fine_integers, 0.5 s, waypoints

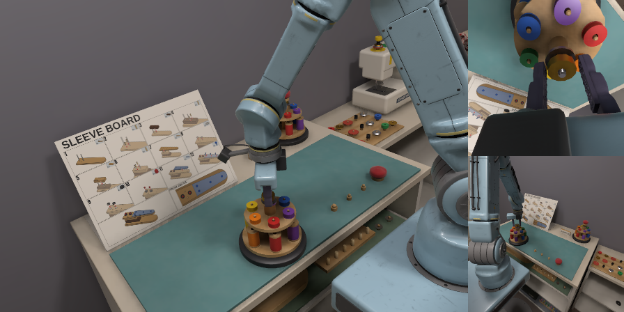R 387 181 154, 0 0 -100, -75 67 0, 35. Camera -135 595 645, 72 -47 -51, -60 -79 -12
38666,18121,15362,12839,-28672,-8,3460

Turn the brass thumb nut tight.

39103,19527,15387,23934,-20366,-74,3460
